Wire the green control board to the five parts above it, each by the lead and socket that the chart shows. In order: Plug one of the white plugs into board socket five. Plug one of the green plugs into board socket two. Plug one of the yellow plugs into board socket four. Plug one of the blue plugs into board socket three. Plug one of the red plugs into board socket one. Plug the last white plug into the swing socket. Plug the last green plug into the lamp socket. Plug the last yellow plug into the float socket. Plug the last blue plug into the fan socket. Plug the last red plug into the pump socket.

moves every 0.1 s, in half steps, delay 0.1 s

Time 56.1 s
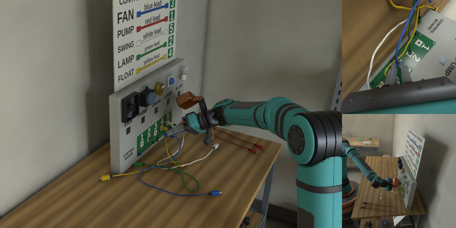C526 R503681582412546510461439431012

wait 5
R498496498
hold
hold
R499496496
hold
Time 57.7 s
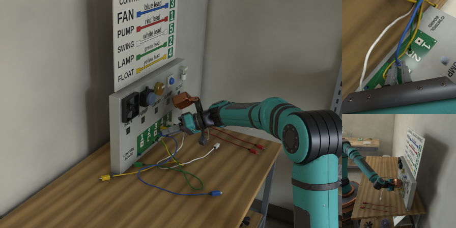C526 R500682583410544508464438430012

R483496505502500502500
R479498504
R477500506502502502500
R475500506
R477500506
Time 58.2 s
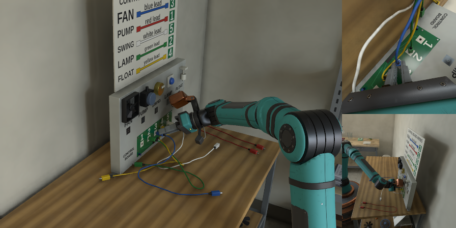C526 R497682585410544508464439429012

hold
hold
hold
R496498499500500502500
R503496496
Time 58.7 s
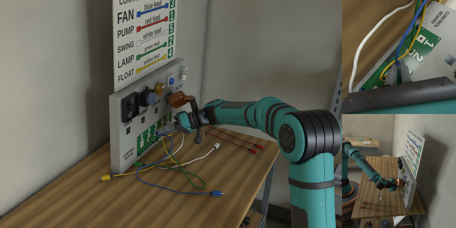C526 R496682585410544508464439429012

R503496494500500500500
R503496494
hold
hold
R501496496500500500500
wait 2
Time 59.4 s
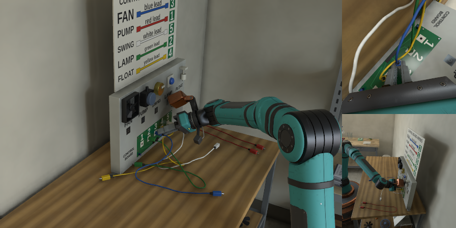C526 R496682585411544508463439430012

hold
R500496498
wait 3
R500496498500500500510
hold
hold
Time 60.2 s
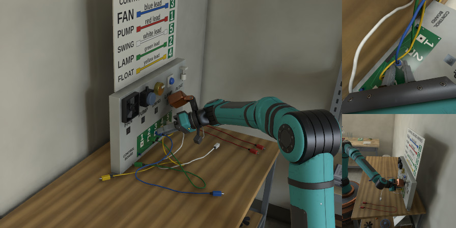C526 R496682585411544508463439430022

R501498496
R505496495500500500510
R521492487
R540486481
R564476471497504495500
R574468465496508491500
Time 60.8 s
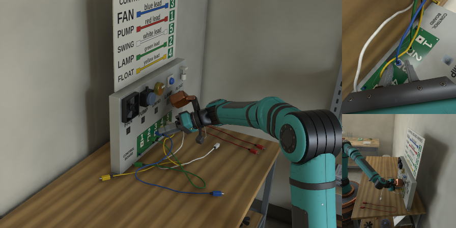C526 R499681584411544508464439430032

R565466467493516484500
R545470474492520478500
R528474479489526474500
R520472481487530471500
R516468481485534471500
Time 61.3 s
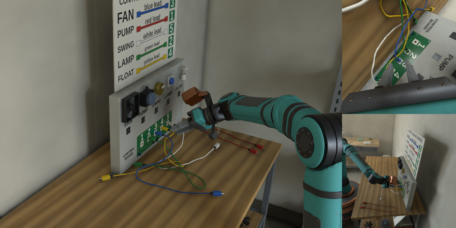C526 R511675578418555515449440439032

R511466482485536471500
R507464483485536471500
R507464483485536473500
R515466486484538475500
R525470488484538477500
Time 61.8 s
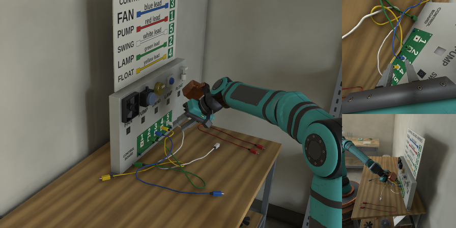C526 R513669575437573526424447463032

R536476494486540477500
R543482498486540479500
R547488500485542481500
R548496503485542483500
R548498505486542485500
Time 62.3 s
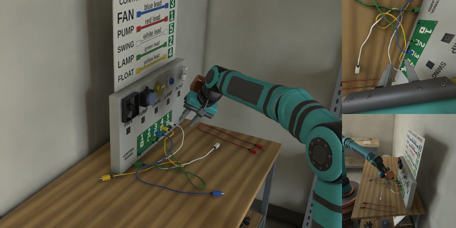C526 R521664574458585532409458494032

R550500505486544487500
R550502505486544489500
R548504505487544492500
R546504504487544492500
R546504504489546492500
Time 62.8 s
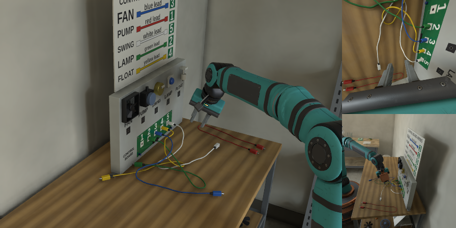C526 R531665575477592533410467528032

R546504506489546494500
R546504506489546494500
R546504506489546494500
R546506504489546494500
R546508506491546494500
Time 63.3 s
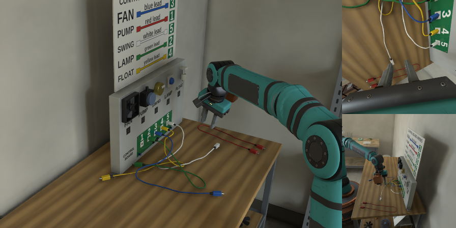C526 R541666577492595530424475560032

R546508506491544492500
R546506506491544492500
R544506504491546492500
R546506504492546490500
R544508502490546490500
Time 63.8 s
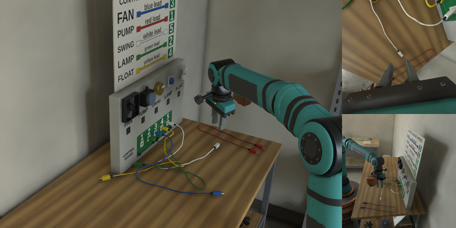C526 R551668578506597523449483584032

R544508504490544488500
R544506502490544488500
R544506502492544486500
R546508502492544486500
R546508502491544484500
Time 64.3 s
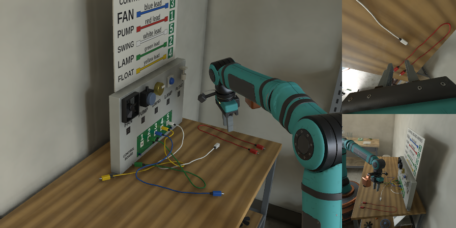C526 R561671579520597512479493598032

R544508502491544484500
R542510502491544482500
R542508502493544482500
R543510500493544482500
R547514500493542481500
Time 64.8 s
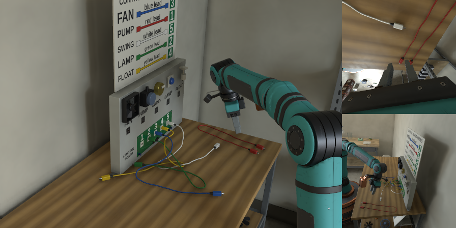C526 R571673580533594497513499599032

R560524503491542480500
R569536502493540481500
R559542499495536483500
R538538495497526485500
R515522495497516491500
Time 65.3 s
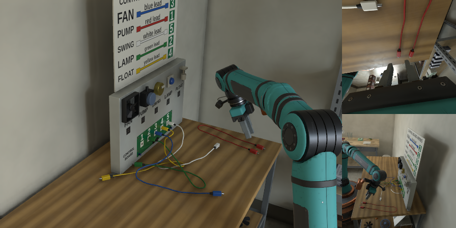C526 R584680581542589480543500590032

R505508495
hold
hold
hold
R514506511494500489500
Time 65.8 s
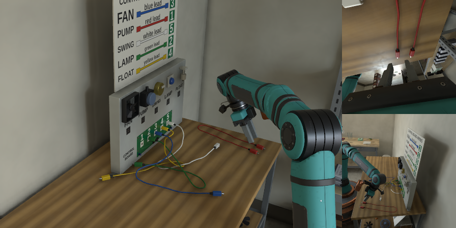C526 R586683580544587476549500587032

R530514524488500477500
R543528534483500469500
R545536535482500466500
R538540525482502466500
R527538517482502466500
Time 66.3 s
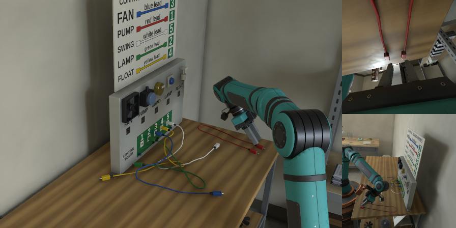C526 R593688586558575467549500587032

R515530509482502466500
R506518501483500469500
R500508498488500477500
hold
hold
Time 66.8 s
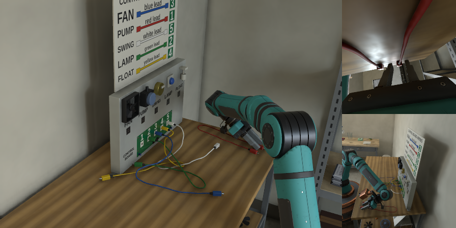C526 R595694588572556459550500587032

R502496498500500500468
hold
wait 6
R503498496
hold
hold
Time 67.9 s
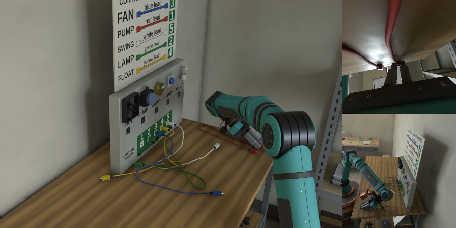C526 R595694588572556458550500587012

R500484498502498502500
R498468498501494504500
R489446492500488510500
R478434486501480516500
R467438482500472524500
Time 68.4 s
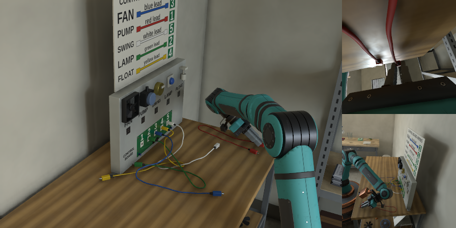C526 R595690588572557461547501588012

R461448481501466529500
R455462480501464529500
R453468477501462529500
R452470475501462529500
R450472475501462529500
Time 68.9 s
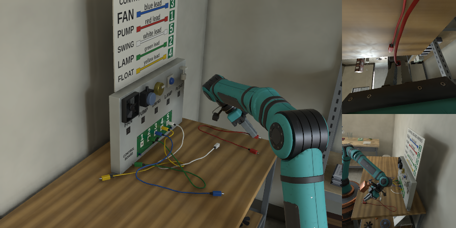C526 R587680584567571478524508597012

R446476474501462529500
R446478474501460527500
R446480472504460525500
R444482472504460525500
R444482472504460525500
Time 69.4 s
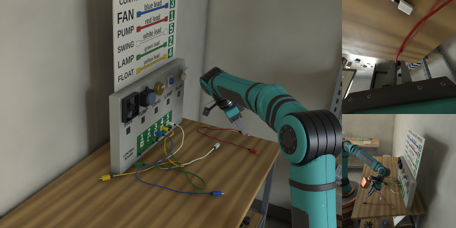C526 R575675579555584496492509599012

R444482472502458525500
R444482472502458523500
R443482469502458523500
R443482469504458521500
R443482469504458521500
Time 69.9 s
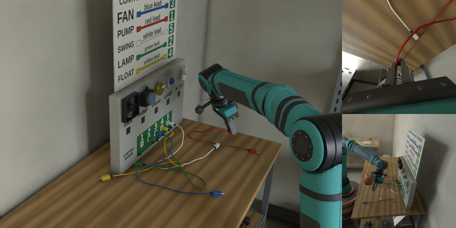C526 R563672574538592513461504592012

R442480471505456519500
R441482469505456519500
R443482469505456519500
R443482469507456519500
R443480469507456519500
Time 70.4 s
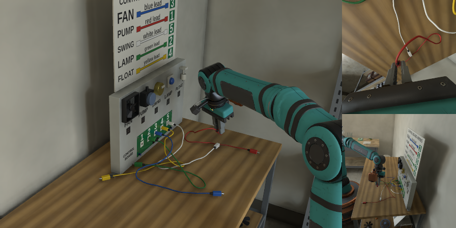C526 R550668568518595525433493574012

R441480467507456518500
R441480467507456518500
R441482467509456516500
R441480467509456518500
R441480467509456516500
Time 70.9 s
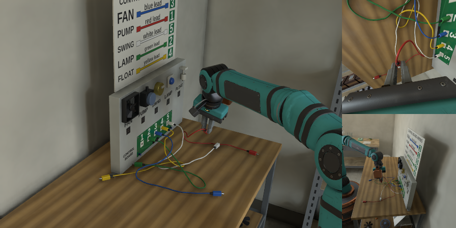C526 R537665561496595532414480547012

R441484467509458518500
R441484467511458518500
R439486467513458519500
R439490467513458519500
R437494466513458519500
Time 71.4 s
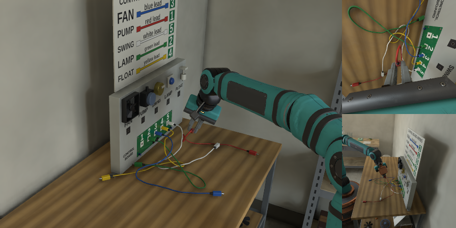C526 R523662555474590535407467515012

R439500469513458521500
R444512474514460523500
R450526483514460523500
R465538494514462523500
R477546504516462525500
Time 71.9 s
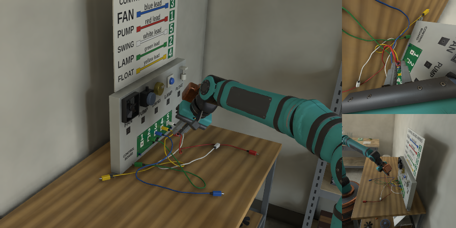C526 R510663549450581532413454482012

R484550511516462525500
R483550515515462527500
R476544518515464527500
R470542521515464527500
R462532521517466530500
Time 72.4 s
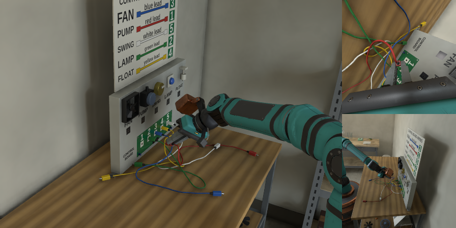C526 R505674552429566523432443454012

R453528522517466530500
R443522524515470527500
R438518525512474523500
R445512523509482516500
R459506515506488511500
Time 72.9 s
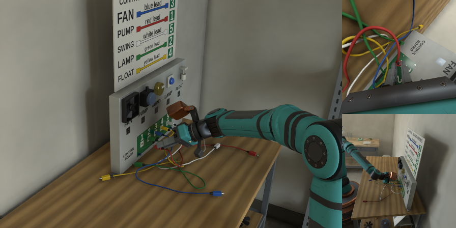C526 R495681558413548511458439433012

R477500506
hold
hold
hold
hold
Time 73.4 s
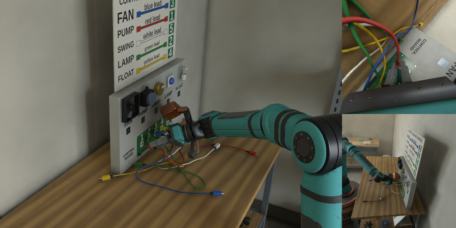C526 R489682560410544507464439430012

R494496501
R489496506
R484496507
R484498507500502500500
R483498505
R481500505500502502500
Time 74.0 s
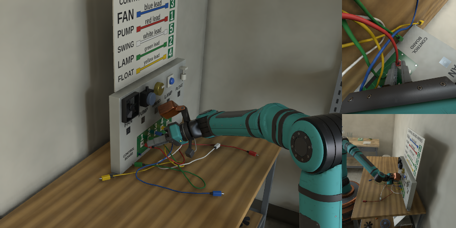C526 R487682562410544507464439430012

R479500506
R479500506502502502500
R481500505
hold
hold
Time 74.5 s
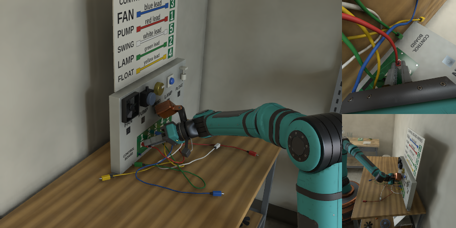C526 R484682563410543508464438430012

R496498499500500500500
R505496497
hold
R505496495500500498500
hold
hold
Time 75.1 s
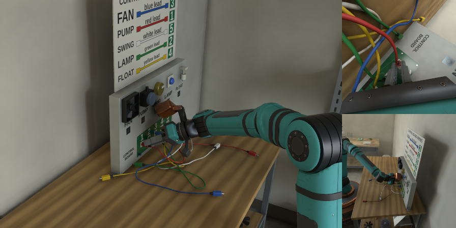C526 R484682563410543508464438430012

hold
R500496498500500500500
hold
hold
hold
R500498498
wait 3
R500498498500500500510
hold
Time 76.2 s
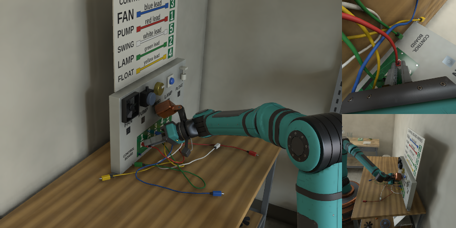C526 R484682563410544508464438430012

hold
hold
R501496496500500500510
R512492492
R531488485
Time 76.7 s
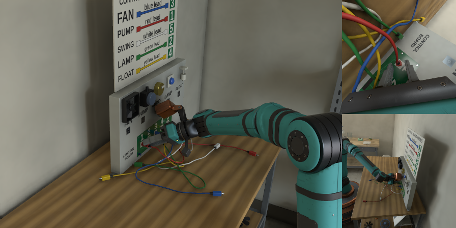C526 R484682563410544508464438430032

R555478477501502496500
R574468471499504492500
R575460469499508484500
R566452471498512475500
R551446477498516467500
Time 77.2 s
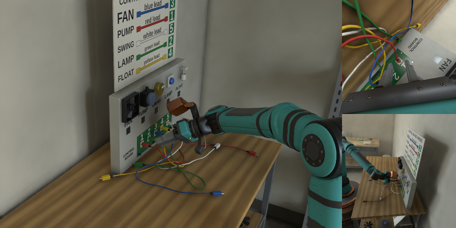C526 R497676558413549510458440432032

R542442481497520463500
R533436486495524460500
R527434487495526460500
R526430492495528460500
R527430495495528460500
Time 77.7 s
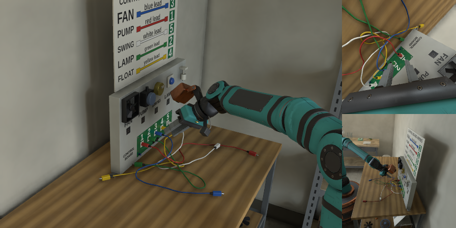C526 R505664555433571520433453443032

R537438507495530462500
R550452517494532464500
R562474530494536468500
R566496538493538472500
R565514542494540477500
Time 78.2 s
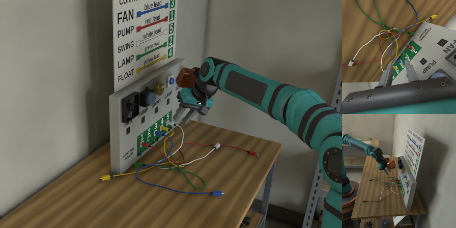C526 R515654558460587529411471464032

R563526544493542482500
R561532544494546487500
R560536541496546491500
R558538541497546491500
R556540541499546492500
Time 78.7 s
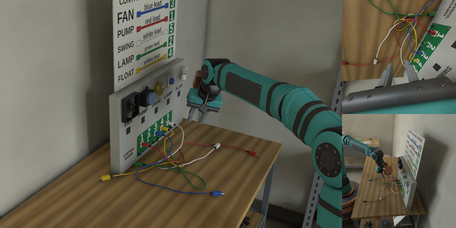C526 R529660567480592534402480497032

R555542543502546488500
R556542541504546487500
R556542539507546485500
R554542538507544483500
R556548541508542479500
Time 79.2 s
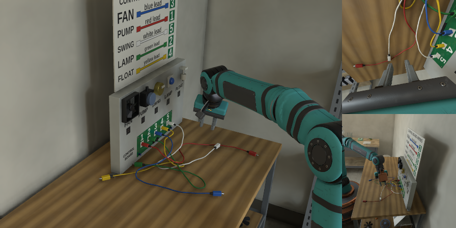C526 R541669577501592539406488531032

R557558543508540477500
R550560536510536477500
R536554525509530481500
R518534511506520487500
R508516503
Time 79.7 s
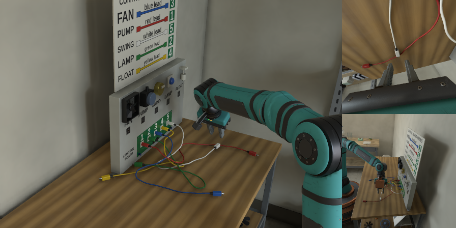C526 R552681584526588541416499555032

hold
hold
hold
R500498498502500498490
R502506500512496492500
R504514503521492486500
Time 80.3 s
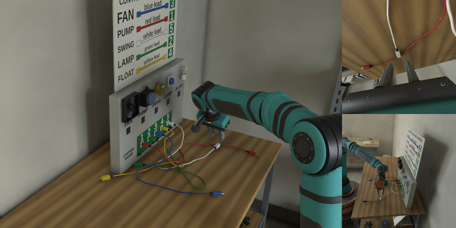C526 R552683585529587541418500557031

R505526505530488481500
R505534507532486481500
R503540505534486482500
R502540502534486482500
R500530500534486482500
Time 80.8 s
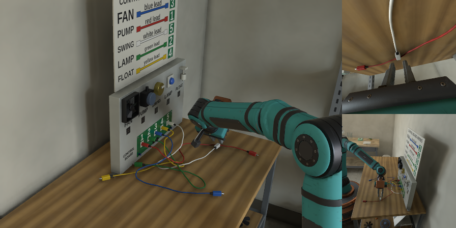C526 R553689587535573559414500551022

R500520498531486485500
R500508498522490490500
hold
hold
R500496498502500500478
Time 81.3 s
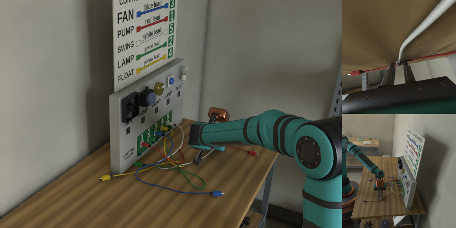C526 R553694587536556575410500543022

hold
R501496496
hold
hold
hold
R498482498498498500500
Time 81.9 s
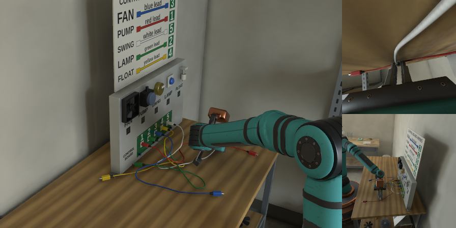C526 R553694587536555575410500543012

R496466497494496501500
R492442497487488502500
R487432494482480501500
R477434492477472502500
R468448488475466504500
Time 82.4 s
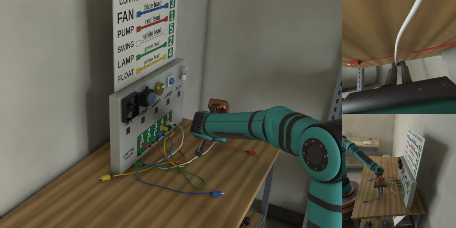C526 R552685586530562573407503536012

R457464488475462504500
R452476485475460504500
R446482484477458504500
R446482482481458505500
R447478480483456505500
